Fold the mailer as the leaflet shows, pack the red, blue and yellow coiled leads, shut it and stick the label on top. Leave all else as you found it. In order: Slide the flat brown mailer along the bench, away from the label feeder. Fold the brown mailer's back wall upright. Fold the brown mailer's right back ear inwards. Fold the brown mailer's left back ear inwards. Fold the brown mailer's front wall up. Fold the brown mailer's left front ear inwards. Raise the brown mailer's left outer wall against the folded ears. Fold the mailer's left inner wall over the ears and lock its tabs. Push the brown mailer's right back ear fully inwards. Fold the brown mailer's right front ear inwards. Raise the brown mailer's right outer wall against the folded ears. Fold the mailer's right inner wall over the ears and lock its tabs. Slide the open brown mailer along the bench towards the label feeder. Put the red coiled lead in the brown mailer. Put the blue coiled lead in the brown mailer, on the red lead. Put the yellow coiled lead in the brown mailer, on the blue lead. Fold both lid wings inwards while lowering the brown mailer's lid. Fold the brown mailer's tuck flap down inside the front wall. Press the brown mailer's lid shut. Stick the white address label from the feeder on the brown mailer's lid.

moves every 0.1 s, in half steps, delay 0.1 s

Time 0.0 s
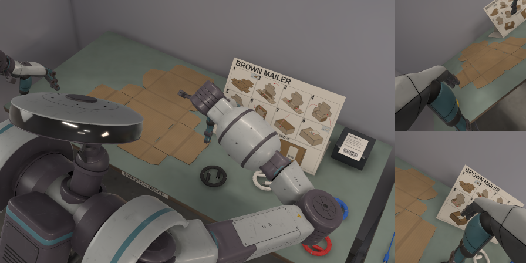C546 R528775521500600499560501580119t521486652i530630654m506630655e585746414 L368767544500600500440500420119t521513652i530370654m506370654e296772446

hold
R500494500e493514500 L500494500
R500478500e478532501 L500480500e505492503
R500460500501500498500e466536502 L500462500501500498500e506480506
R502444501e460528504 L502448501e506470509
R500440500e459516505 L500442500e504462512
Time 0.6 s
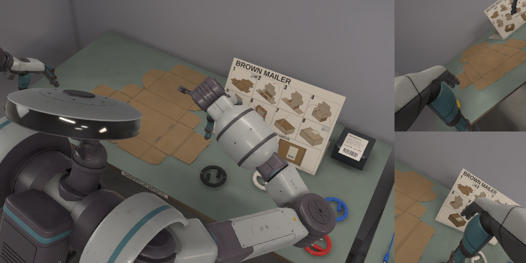C546 R528769522500600500560500580119t521486652i530630654m506630655e581751414 L368761544501600501440501420119t521513652i530370654m506370654e297770447

R500442500e463502503 L500442500e504462512
R500452500501500498500e468492499 L500452500500500500500e504462505
R500456500e470486496 L500456500e503464502
R500456500e465486495 L500456500e503462502
R500456500e458490495 L500454500e504460505
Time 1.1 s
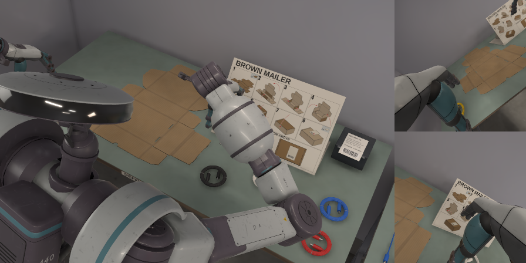C546 R528755522501600501560499580119t521486652i530630654m506630655e573751415 L368748544501600501440502420119t521513652i530370654m506370654e298761449

R500466500e453498492 L500464500e504462500
R498486499497500501500e449508487 L500480500499500502500e504470493
R498506499e457522490 L498498499e503486495
Re476520497 L500502500499500502500e503496499
hold
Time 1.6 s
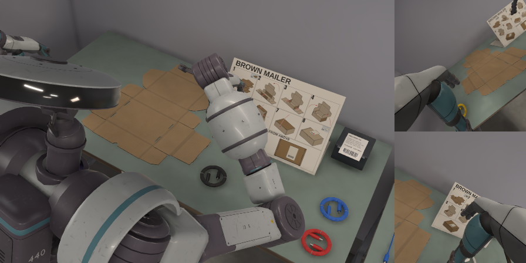C546 R528751521500600499560500580119t521486652i530630654m506630655e561751413 L368742544501600500440501420119t521513652i530370654m506370654e299753449

R502492501
hold
R501500498t500501500i500499500m500499500 L501500498t500499500i500501500m500501500
R514506490507492497500t500504501i500496501m500496500 L532506498504506498500t500496501i500504501m500504500
R533516478511480493500t500507501i500493501m500493500 L575514500506512494500t500493501i500507501m500508500
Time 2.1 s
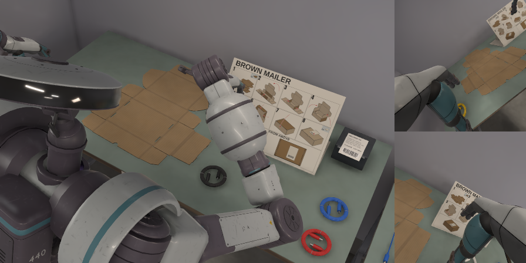C546 R528751521500600500560500580119t521487652i530628654m506630654e561753413 L368743544500600500440501420119t521513652i530372654m506370654e299753449

R550526468516470489500t500509501i500491501m500490500 L610518497509516494500t500491501i500509501m500510500
R557526465519468488500t500510500i500490500m500489500 L620518496510518492500t500490500i500510500m500510500
R555528464521468489500t500510500i500490500m500489500 L618522495511520490500t500490500i500510500m500510500
R553528464519468488500t500510500i500490500m500489500 L615522496511520490500t500490500i500510500m500511500
R553528464519468488500t500511500i500490500m500490500 L614524498511518490500t500489500i500510500m500511500
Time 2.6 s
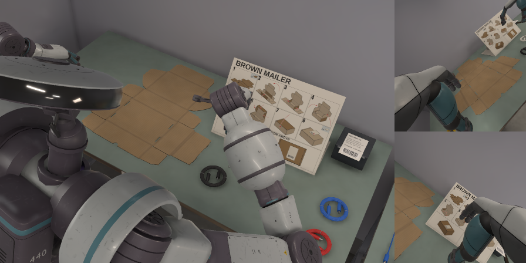C546 R540757514508599515537483591091t522502653i530613655m506614654e570756390 L395748544507600507429510430091t522498653i530387655m506386654e302754455

R554528465519468488500t500511500i500490500m500490500e534490376 L616522499511518490500t500489500i500510500m500511500
R554530465520468491500t500511500i500490500m500489500e532482376 L617524497511520490500t500489500i500510500m500511500
R555528464520468491500t500510500i500490500m500489500 L619522498511520490500t500490500i500510500m500511500
R555530464520466491500t500510500i500489500m500489500 L617522497511518490500t500490500i500511500m500511500
R556530466519466488500t500509500i500489500m500489500 L616522499511518490500t500491500i500511500m500510500
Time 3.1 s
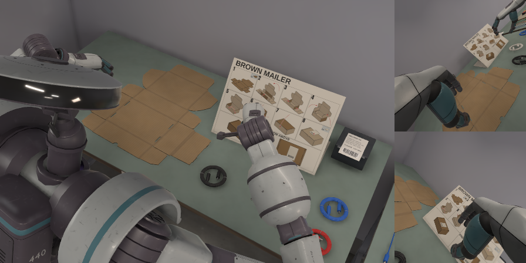C546 R553764506511594533509466594058t522518653i530597655m506597655e577753361 L424754543515598514420520444058t522482653i530403655m506404655e307754466

R555532468519468488500t500509500i500494500m500495500 L616522499511520490500t500491500i500506500m500505500e551522550
R553530467518468490500t500502500i500496500m500496500 L618524500511520490500t500498500i500504500m500504500
R542522474514476492500t500503500m500498500 L619524498509520489500t500497500
R525508487508488498500t500502499i500496499 L617522497511518490500t500498499i500504499
Rt500499500i500499500 L616524499512518488500t500501500i500501500e581548533
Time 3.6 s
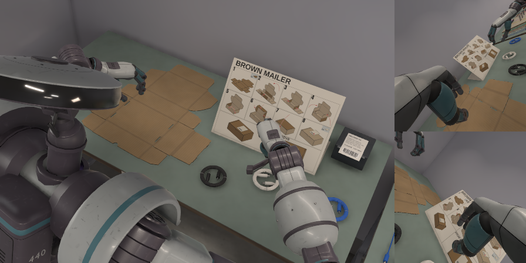C546 R565770500510587548483454587040t522527653i530587655m506588655e583743340 L453759543524595518414530459040t522473653i530413655m506413655e320758480

Rt499500500 L616524499510520487500t499500500e588552529
Rt500508499i500496499m500497499 L618524500509520489500t500493499i500504499m500503499e592550526
Rt500502500i500501500m500499500 L618520500511520490500t500498500i500499500m500499500
L619522498511518490500m500499500
L617524497511518490500
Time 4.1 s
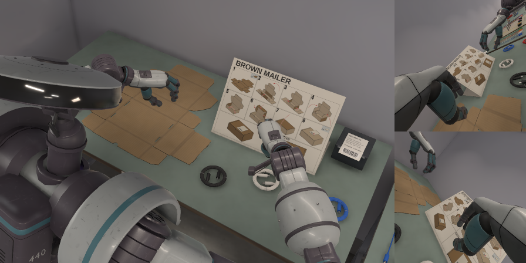C546 R565770500509587548483454587034t521531653i530585654m506586654e583742339 L482765543534591522411539477035t521469653i530415654m506413654e341769488

Ri500501500m500501500 L617524497511520490500
R500500500 L615524500511520490500
L584516500507514493500
L542508500
hold
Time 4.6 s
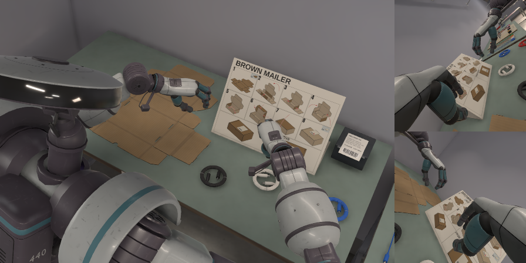C546 R565771500509587548483454587037t521529653i530587655m506587654e583742339 L508770543543587523411546492038t521471653i530413655m506413654e362775493

hold
hold
hold
hold
L502500501
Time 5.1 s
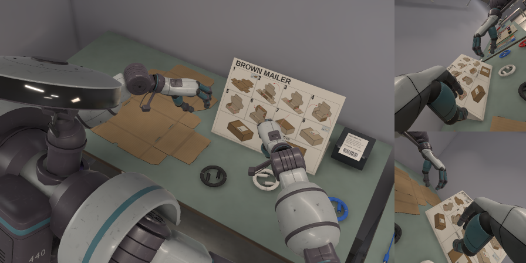C546 R565770500509587548483453587037t521529653i530587655m506587654e583742339 L508770543544587523412546492038t521471653i530413655m506413654e363775493

R500500500
hold
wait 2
Re487524502
Re473548502
R500502500e463562503
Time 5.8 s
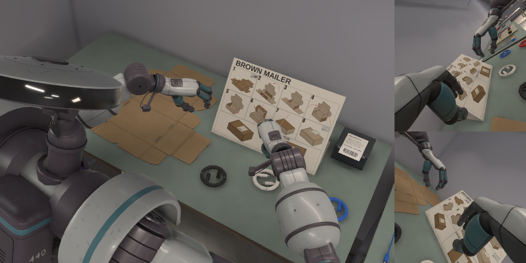C546 R565770500509587548483453587037t521529653i530587655m506587654e583743339 L508770543544587523412546492038t521471653i530413655m506413654e363775493

Re461564506
Re457566509
Re453568511
Re448566515
Re445568517
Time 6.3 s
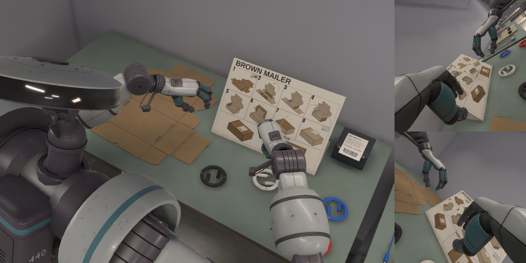C546 R565770500508587549482453587037t521529653i530587655m506587654e573759340 L508770543544587523412546492038t521471653i530413655m506413654e363775493

Re441568523
R501502498e447560521
Re466536514
hold
hold
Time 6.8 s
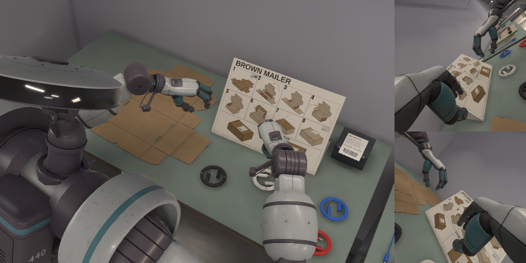C546 R565771500508587549482453587037t521529653i530587655m506587654e561773345 L508770543544587523412546492038t521471653i530413655m506413654e363775493

hold
hold
B498503501
B496507502
B492513503
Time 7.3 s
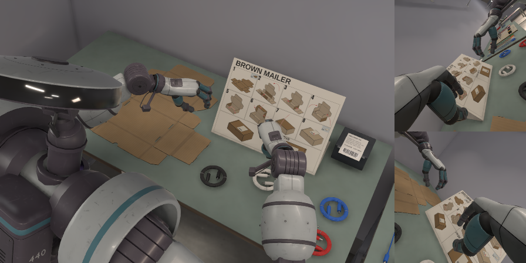C546 R565771500509587549482453587037t521529653i530587655m506587654e560773345 L508770543543587523412546492038t521471653i530413655m506413654e362775493

B489518504
B486523506
B484527507
B482530508
B480533508
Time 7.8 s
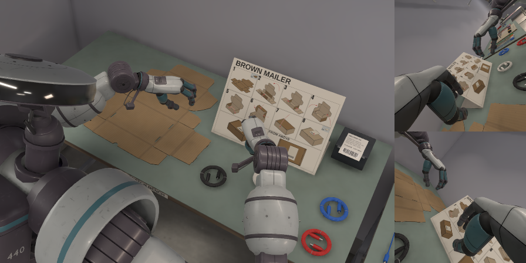C546 R550771504508587549481453586037t521529653i530587655m506587654e550773348 L492770545543587524412546491038t521471653i530413655m506413654e350775493

B478536509
B476539509
B475540510
B475541510
L500500500 B476540511
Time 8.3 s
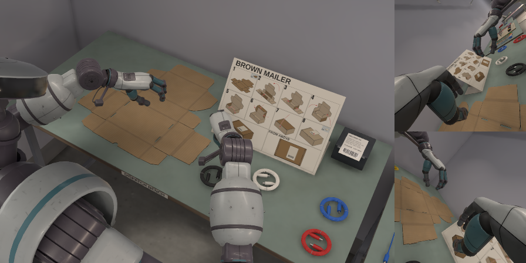C546 R524770509506587549478453586037t521529653i530587655m506587654e529773354 L465770549542587525412546488038t521471653i530413655m506413654e325775493

B476540510
B477538510
B478536509
B480533509
B481530507
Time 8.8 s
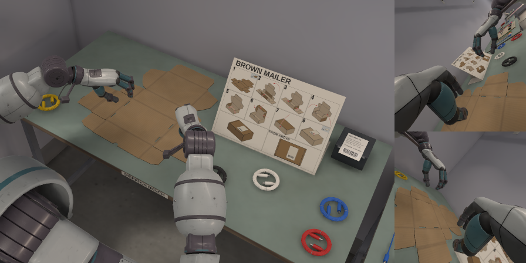C546 R497770514505587549475453585037t521529653i530587655m506587654e508773359 L436770552542587527413547485038t521471653i530413655m506413654e298775491

B484527506
B486523505
B490518505
B492512504
B496507502
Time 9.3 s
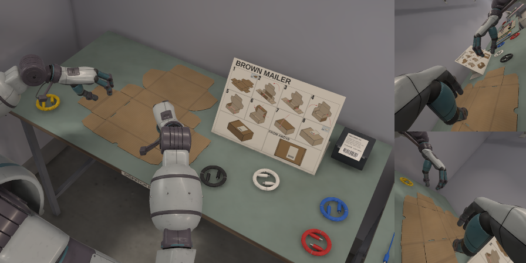C546 R480770517504587549473453584037t521529653i530587655m506587654e493773362 L419770554541587527413547483038t521471653i530413655m506413654e281775489

hold
hold
hold
hold
hold
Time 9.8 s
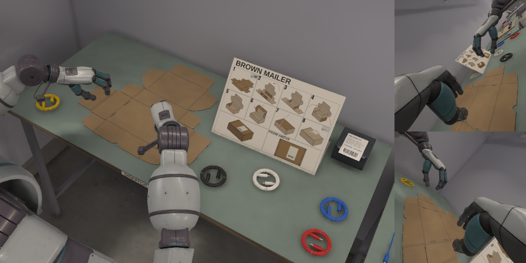C546 R479771517504587549473453584037t521529653i530587655m506587654e491773363 L418770554541587527413546483038t521471653i530413655m506413654e279775489

R514512534 L516514536
R531528571500502500500 L534528575500502500500
R543540597 L547538599
R544540600500502500500 L547538602500502500500
R542534596 L543536597
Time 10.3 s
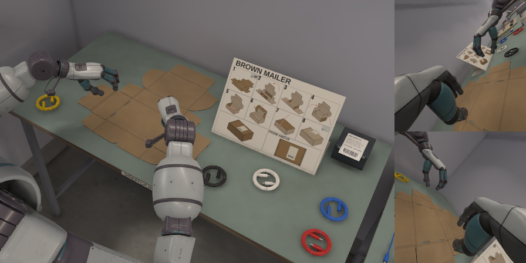C546 R485776531504587549474454585037t521529653i530587655m506587654e490773373 L424776568541587527413546483038t521471653i530413655m506413654e285773494

R539532592501502498500 L543532595501502498500
R539532592 L544532593
R539536592501502498500 L544534596
R543536595 L545536598500502500500
R541536593501504498500 L546536597
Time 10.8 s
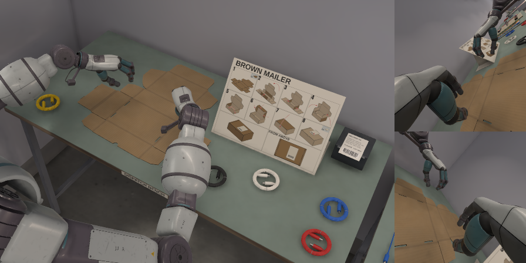C546 R495785554505587549474454585037t521529653i530587655m506587654e489770394 L435784592542587526413546485038t521471653i530413655m506413654e303768505

R540534595 L544532596503502499500
R538534594 L543534595
R539534592 L543532595
R538532587501502498500 L543532590500500500500
R525522558 L530522558
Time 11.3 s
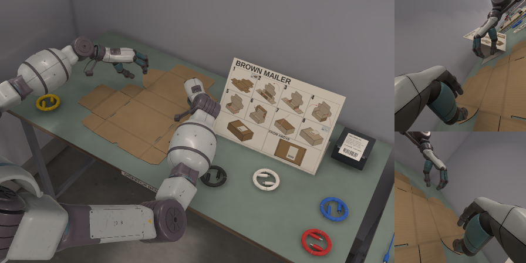C546 R505794577505587549475454585037t521529653i530587655m506587654e484763418 L446793616543587525413547486038t521471653i530413655m506413654e327759513

R510508525 L513508525502500501500
hold
hold
R500496500500502500500
hold
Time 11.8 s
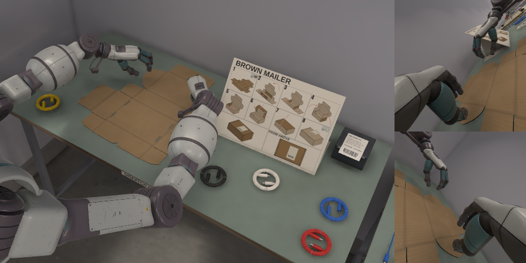C546 R507795582506587549476454585037t521529653i530587655m506587654e481759426 L448794621542587526413547487038t521471653i530413655m506413654e338753516

R501504503
hold
R501510498 L500510500
R507532500 L501532506
R508550502 L503550507
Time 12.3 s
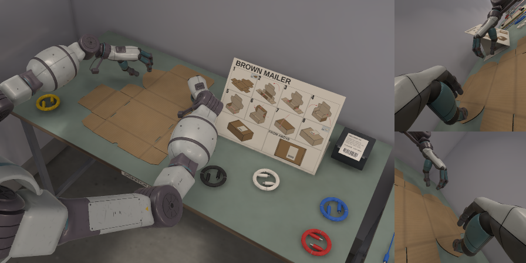C546 R508797582507587549476454586037t521529653i530587655m506587654e481759427 L448796621542587526413547487038t521471653i530413655m506413654e338753516

R505546503 L504544505
R501530503 L503530502
R498520499 L499520502
R494516499 L500516496
R487512499 L507510485
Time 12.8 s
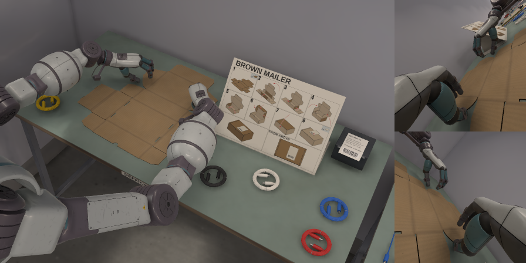C546 R509805583506587549476454586037t521529653i530587655m506587654e478760429 L449805622542587526413547486038t521471653i530413655m506413654e343753515

R480506502 L513506480
R476504504 L514506478
R473504490 L503504472
R464504459502498501500t503498501 L485504456500498500500
R458504432502496501500 L468504438t503502501
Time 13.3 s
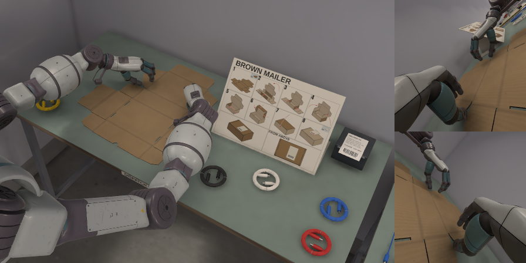C546 R504806582507587549476454586036t520530653i530587655m506587654e477763427 L451805618542587526412546487037t520470653i530413655m506413654e341756513

R453502417t503496501 L461504426500498500500
R452502418500496500500t504494501 L460502424499498497500t504505501
R453504419500496500500t503495501 L460504428499496497500t503505501
R453504419499494502500t502495501 L461506429498496499500t503505501
R453504419t502495501 L461506429e422530466
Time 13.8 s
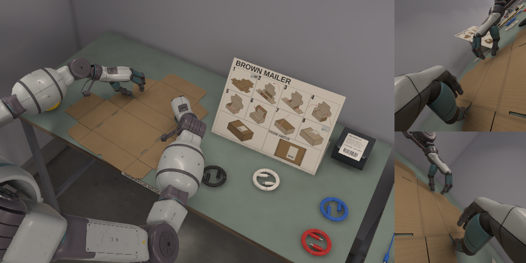C546 R493806564506587549474454585035t522531653i530587655m506587654e480774405 L442805601542587528413547485036t521469653i530413655m506413654e319770504

R462504432499496502500t502494501 L462506428498498499500
R476504462 L461506426498498499500t502506501
R490504475 L467508428
R494506461t502494501 L476508429t502506501
R491506438t501495501 L484508427t502507501
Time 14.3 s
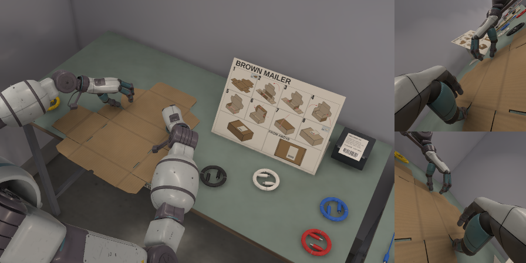C546 R485806550504587549472454584037t522530653i530587655m506587654e480779391 L432805582541587528413547483036t521469653i530413655m506413654e302778495

R490506425 L487508422
R491504435t501493501 L491508435
R494506464 L494508464t504508501
Lt505508501
Rt501493501
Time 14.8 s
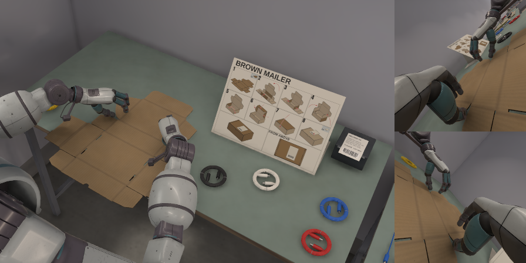C546 R483806536504587550472453584036t522530653i530587655m506587654e481781377 L430805568541587528413547483037t520470653i530413655m506413654e294782486

hold
R502504501 L501506498t504509501i500499500m500499500
R509478496502498501500 L500480493499500502500t504514501i500495500m500495500
R518450490503494502500 L494454482497502505500t504519501i500492500m500492500
R522444476511484505500t500497500 L483452455496506510500t503517500i500493500m500493500
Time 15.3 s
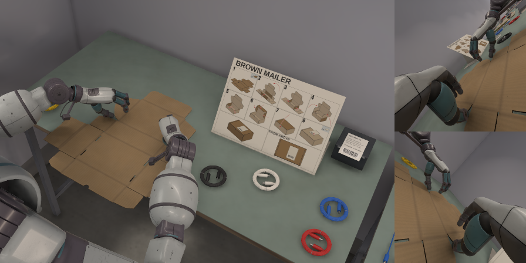C546 R484804536503587549471454584041t522525654i530587655m506587654e482780377 L430803567540587527413546483049t524478654i530410655m506410654e293782487

R517468461515474507500t499503499 L472476419496510514500t498503499
R513494452518470509500t499505499 L468502396493512519500t497494499
R515494453520468510500 L468502396493514519500t497492500
R514494455520468510500 L467502397493514519500e463496487
R514496455518468509500 L467506397493514519500
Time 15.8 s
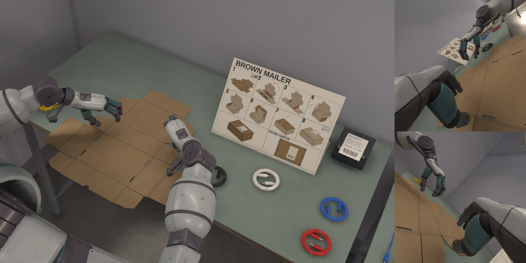C546 R488796527486579560458441569038t522528653i530587655m506587654e490774368 L423798546531593521406533490057t522482653i530404655m506404654e284780485

R512496454518468509500 L467504393492514521500
R514494455520468510500 L468502396494514522500
R514496455520468510500 L468504396492514521500
R511500455518468509500 L469506394492514521500
R510516464515472507500 L468504396493514519500
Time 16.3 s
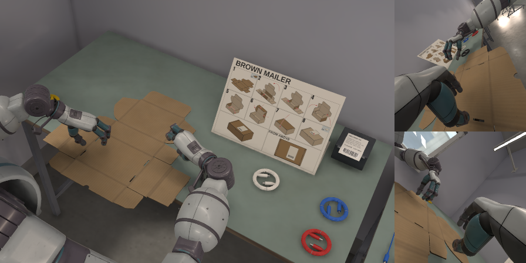C546 R490794516464566566447428544038t522528653i530587655m506587654e485778368 L414799520517598513401517499056t522481653i530404655m506404654e276779483

R507536474511478505500 L468504396493514519500
R502536485507488504500 L468504396492514521500e494502491
L469506398492514521500
L479524428493510515500
L490548466
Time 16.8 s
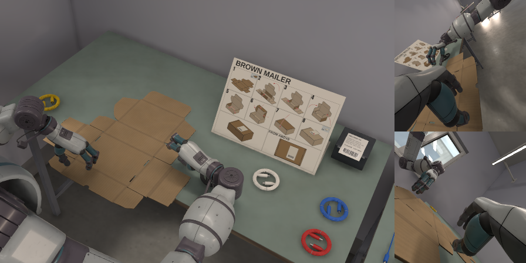C546 R491798511454560566445423532038t522528653i530587655m506587654e483780372 L405801494502600508401501510056t522481653i530404655m506404654e273778481

L498560492
R499502502 L500556500
R489502507 L501546503
R474500515 L501538503
R464500520 L502524501
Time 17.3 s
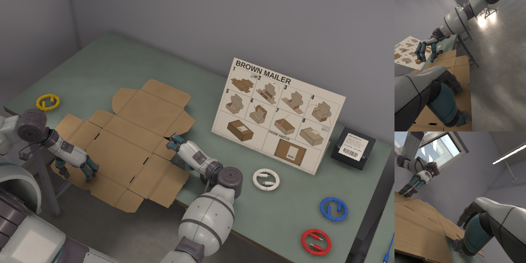C546 R490798512454560565445423532038t522528653i530587655m506587654e483780372 L405813492500600506401499511056t522481653i530404655m506404654e271780476

R464500520e494504506
R466502521e496504507
R469500521e493506507 Lm500499501
R477502514e491506506
R490500505e496502502
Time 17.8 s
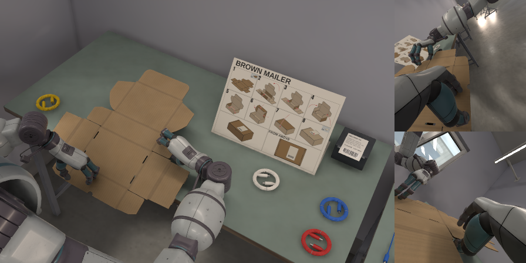C546 R481798517454560565445423532038t522528653i530587655m506587654e481781374 L405815492500600506401499511056t522481654i530404655m506404655e271781476

hold
Rt500501500 L500502500
hold
hold
L499484490500498500500
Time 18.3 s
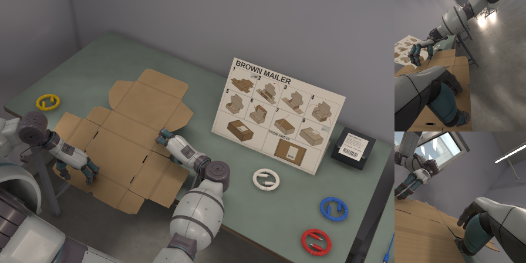C546 R480798517454560565445423532038t522529653i530587655m506587654e480782374 L405815492500600506401500511056t522481654i530404655m506404655e271781476

L499462483500496500500m499499500
L504434490500498500500
L513422513503506499500
L533438549504518498500m501500500
L552466576504530498500
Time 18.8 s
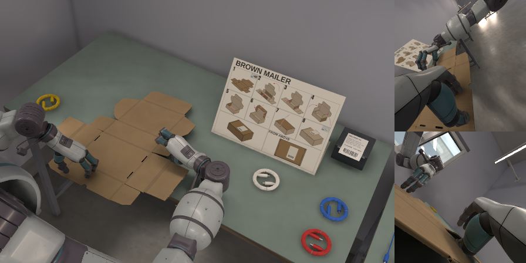C546 R480798517454560565445423532038t522529653i530587655m506587654e480782374 L406802492501600508401500513057t522481654i530404655m505403655e273779479

Rt499500500 L563484593505538496500e572478570
L563488595505538496500
L561498592505534496500
L556508584505526496500
L539530562502516497500
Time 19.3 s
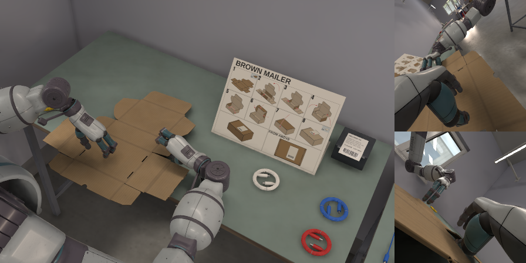C546 R480798517454560565445423532038t521529653i530587655m506587654e480782374 L422799515507599511409502541057t522481654i530404655m506403655e289774496

Rt500501500 L522546537501506498500
L508554514
L502546504
L500530500
Lt500499500
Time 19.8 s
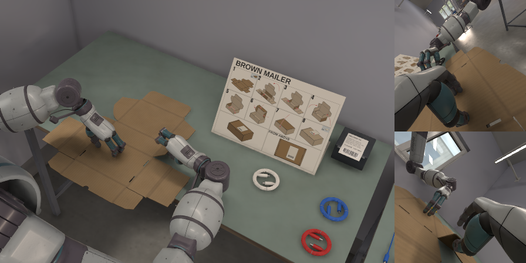C546 R480798517454560565445423532038t521528654i530587655m506587654e480782374 L426807521508599511411502545057t521481653i530405655m506403655e296774498

hold
Rt501502499 Li501498500
Lt500498500
R495500504494496494500t501501500i500496500m500497500
R485500509484492483500t501500500i500495500m500495500 L497522501t500498500
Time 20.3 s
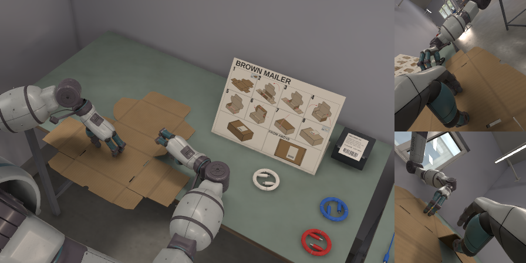C546 R480799517454560565445423532038t521529653i530587655m506587654e480782374 L426807521508599511411502545057t521481653i530405654m506403655e296774498

R483496513480490478500i500495500 Lt501497500
R484496511483494478500i500495500m500495500 Li501498501
R489496510485498479500i500495500m500495500
R490494508485498482500i500495500m500495500
R492492509487498483500t500501500i500495500m500495500
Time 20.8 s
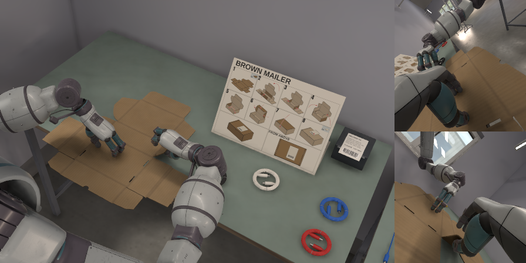C546 R477799518462575554432438538031t521528653i530579655m506580654e487776376 L426807522508599511411502545057t521481653i530404654m506403655e296774498

R492496509488500481500i500495500m500495500
R490496508488500481500t500501500i500494500m500495500
R492496509488500481500i500494500m500495500 Lt501497500
R492496509488498481500i500494500m500495500
R490496508488500481500i500494500m500495500
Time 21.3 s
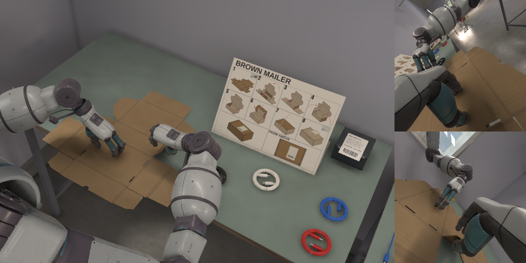C546 R475798519477586545422456544023t521527653i530570655m506571655e493770377 L426807522509599511411502545057t521481653i530404655m506403655e296774498

R490496508488500481500i500495500m500495500
R492498509488500481500t500507499i500497498m500499499 Lt501496500
R489498510485498479500t501519497i500491496m500497498
R486500510482500472500t502531492i499485493m500494496
R483498513479500469500t504536487i499481490m501491495
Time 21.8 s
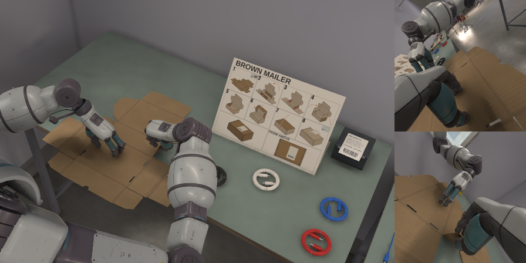C546 R473798520492594534415476547004t522538652i530560652m506565653e498764382 L426807522509599511411502545057t521481653i530404655m506403655e296774498

R484500511482500468500t503527489i499483491
R486500510483500471500t504529488i499478489m500492497
R488500509485500472500i499477489
R490500508486500477500t503529488i498476489m500491497 Lt500496500
R494502506490500482500t503531488
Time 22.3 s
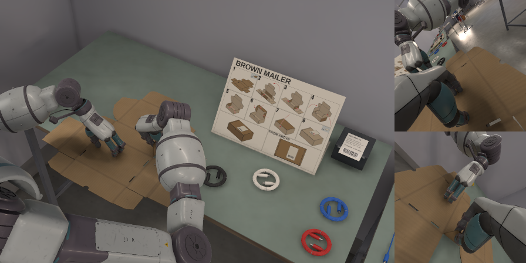C546 R470798522517596520413505549000t522542651i529559653m505560651e501758391 L426807522509599511411503545057t521480653i530404655m506403655e296774498

R496502500501500484500
R492504490516500482500e511500467
R490504482527500479500t504533486m502494497e511508441
R487506475531500477500
R485510474530502478500
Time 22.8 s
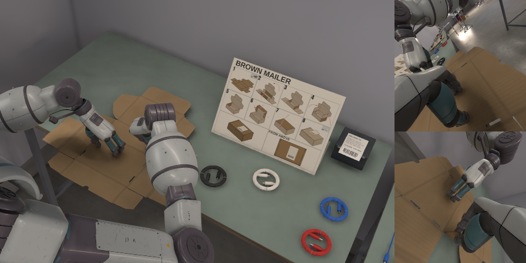C546 R468797520532590529415514551000t522541652i529558653m506558652e502757389 L426807522509599511411503545057t521480653i530404655m506403655e296774498

R484512473527502479500
R482514472517506487500
R483514471504510500500
R486514473494510513500
R490516478488508516500
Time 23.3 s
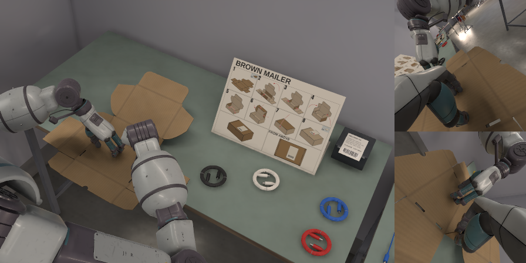C546 R465797514542581540420514558000t521541652i529558653m507558651e501761376 L426807521509599511411503545056t521480653i531404655m506403655e296774498

R491518480484508518500
R492520483483508520500 Li499499500
R491524480483508524500 Lt501497500
R491532476481506531500
R492538474476502535500 Lt502497501
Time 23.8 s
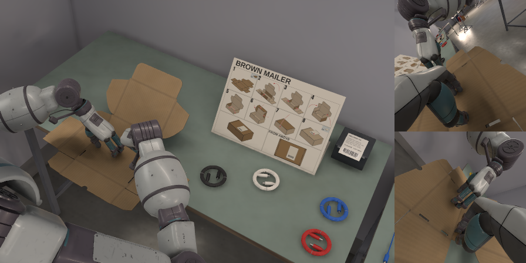C546 R462799509531591529421507561000t518541652i529557653m507559652e501762375 L426807521509599511411502546056t520480653i530403654m506403655e296774498

R496540479475498534500t509532486
R498538487479498527500
R500536493488498516500 Li499500501
R500536496493498507500t510531487m499491495 Lt503498500
R501536498
